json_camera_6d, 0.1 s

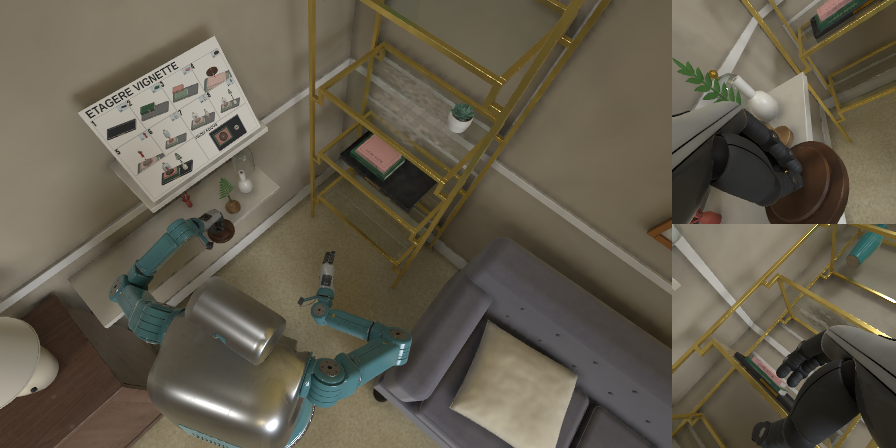R -29 150 1468, 10 -34 94, 17 -92 -35, 53, tips 15 13 124, 21 80 125, 4 81 125. L -437 16 1417, 3 39 92, -35 87 -36, 0, tips 15 -40 123, 21 -51 125, 4 -54 125. Base. Camera 2169, 5 -44 -89
{"right": {"position": [-0.029, 0.150, 1.468], "rotation": [-0.981, -0.190, 0.037, 0.166, -0.923, -0.348], "gripper": 0.053, "thumb": [0.015, 0.013, 0.124], "index": [0.021, 0.080, 0.125], "middle": [0.004, 0.081, 0.125]}, "left": {"position": [-0.437, 0.016, 1.417], "rotation": [0.937, 0.307, -0.166, -0.347, 0.867, -0.358], "gripper": 0.000, "thumb": [0.015, -0.040, 0.123], "index": [0.021, -0.051, 0.125], "middle": [0.004, -0.054, 0.125]}, "base": [0.000, 0.000, 0.000]}

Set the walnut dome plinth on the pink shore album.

{"right": {"position": [-0.028, 0.150, 1.468], "rotation": [-0.981, -0.190, 0.035, 0.166, -0.923, -0.347], "gripper": 0.053, "thumb": [0.015, 0.013, 0.124], "index": [0.021, 0.080, 0.125], "middle": [0.004, 0.081, 0.125]}, "left": {"position": [-0.436, 0.016, 1.417], "rotation": [0.937, 0.309, -0.164, -0.348, 0.866, -0.359], "gripper": 0.000, "thumb": [0.015, -0.043, 0.123], "index": [0.021, -0.049, 0.124], "middle": [0.004, -0.052, 0.124]}, "base": [0.034, -0.020, -0.091]}
